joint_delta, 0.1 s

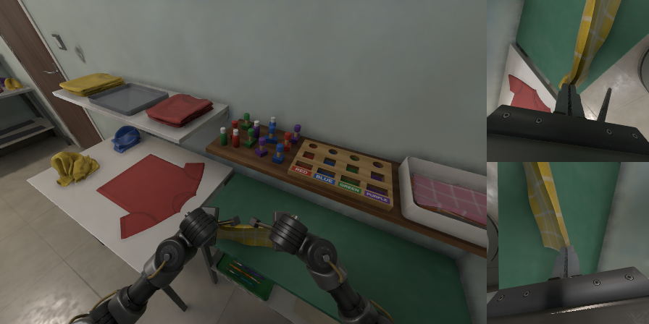R joints 12 9 -33 123 -24 -104 151, 469 -116 850, 53 -4 -85, 84 -6 53, 2. L joints 16 12 -41 120 -1 -99 -50, 485 103 850, 53 -4 -85, -85 7 -53, 3. Torso joints 752. Base. Head 0 41. Camera 134 0 1456, 75 0 -66, 0 -100 0

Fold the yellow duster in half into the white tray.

R500500500500500500500502 L500500500500500500501502 B500500500
